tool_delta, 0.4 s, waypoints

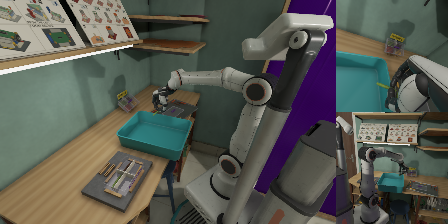R -37 518 920, -4 100 -3, -61 0 79, 0, tips 25 54 155, 26 79 157, 9 64 90, -15 61 80, -32 59 72. Base. Camera 652, 2 49 87, 100 -4 0

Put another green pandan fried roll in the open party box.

R605437496502485480500t501506497i501494497m500500501r500500500l501500500 B500500500
